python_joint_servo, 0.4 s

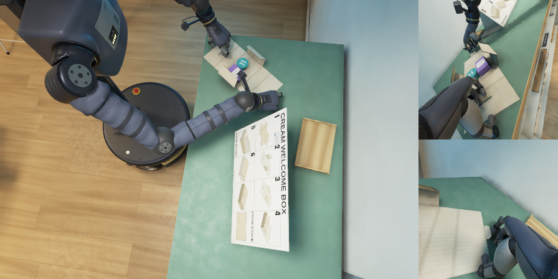R joints 38 18 -44 72 36 -49 21, 643 -73 1, 0 23 -97, 96 27 6, 30, tips 16 17 107, 16 80 108, 6 43 74, -10 40 66, -22 39 60. L joints 4 37 -27 113 42 -57 -10, 441 157 -2, 5 -4 -100, -72 69 -6, 30, tips 17 -16 107, 16 -77 107, 6 -44 74, -10 -40 66, -22 -39 60. Torso joints 690. Base. Camera 500 -581 1121, -7 28 -96, 100 5 -5
right.servo_j([0.667, 0.318, -0.774, 1.255, 0.630, -0.861, 0.371])
right.gripper.move(0.030)
right.move_thumb(0.016, 0.017, 0.107)
right.move_index(0.016, 0.080, 0.108)
right.move_middle(0.006, 0.043, 0.074)
right.move_ring(-0.010, 0.040, 0.066)
right.move_little(-0.022, 0.039, 0.060)
left.servo_j([0.077, 0.652, -0.476, 1.978, 0.729, -0.992, -0.179])
left.gripper.move(0.030)
left.move_thumb(0.017, -0.016, 0.107)
left.move_index(0.016, -0.077, 0.107)
left.move_middle(0.006, -0.044, 0.074)
left.move_ring(-0.010, -0.040, 0.066)
left.move_little(-0.022, -0.039, 0.060)
torso.move(0.690)
base.move(0.000, 0.000, 0.000)

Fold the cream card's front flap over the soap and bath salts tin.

right.servo_j([0.643, 0.303, -0.798, 1.324, 0.490, -0.904, 0.440])
right.gripper.move(0.026)
right.move_index(0.017, 0.073, 0.106)
right.move_ring(-0.010, 0.040, 0.065)
right.move_little(-0.021, 0.039, 0.060)
left.servo_j([0.077, 0.647, -0.479, 1.970, 0.729, -0.984, -0.182])
left.gripper.move(0.028)
left.move_thumb(0.017, -0.017, 0.106)
left.move_middle(0.006, -0.044, 0.073)
left.move_ring(-0.010, -0.040, 0.065)
left.move_little(-0.021, -0.039, 0.060)
